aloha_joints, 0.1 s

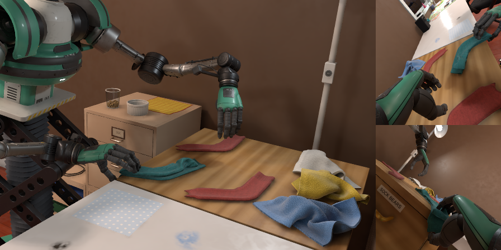R joints 32 54 -96 126 -69 -78 108, 362 -99 171, 71 10 -69, 69 9 72, 60, tips 15 10 124, 21 84 125, 4 84 125, -12 85 122, -28 87 109. L joints 59 28 -37 78 74 -81 -48, 586 112 263, 1 0 -100, -25 97 0, 42, tips 15 -18 124, 21 -75 125, 4 -75 126, -13 -76 122, -27 -78 109. Torso joints 200. Base. Camera 748 -1023 670, -22 92 -33, 97 25 7
[1.025, 0.481, -0.649, 1.360, 1.286, -1.414, -0.833, 0.44, 0.015, -0.018, 0.124, 0.021, -0.075, 0.125, 0.004, -0.075, 0.126, -0.013, -0.076, 0.122, -0.027, -0.078, 0.109, 0.558, 0.950, -1.670, 2.192, -1.198, -1.366, 1.891, 0.62, 0.015, 0.010, 0.124, 0.021, 0.084, 0.125, 0.004, 0.084, 0.125, -0.012, 0.085, 0.122, -0.028, 0.087, 0.109, 0.200, 0.000, 0.000, 0.000]

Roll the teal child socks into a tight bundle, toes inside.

[1.025, 0.480, -0.649, 1.360, 1.286, -1.414, -0.833, 0.44, 0.015, -0.018, 0.124, 0.021, -0.076, 0.125, 0.004, -0.075, 0.126, -0.013, -0.076, 0.122, -0.027, -0.078, 0.109, 0.567, 0.957, -1.659, 2.210, -1.153, -1.351, 1.864, 0.63, 0.015, 0.010, 0.124, 0.021, 0.085, 0.125, 0.004, 0.084, 0.125, -0.012, 0.084, 0.122, -0.028, 0.086, 0.109, 0.200, 0.000, 0.000, 0.000]
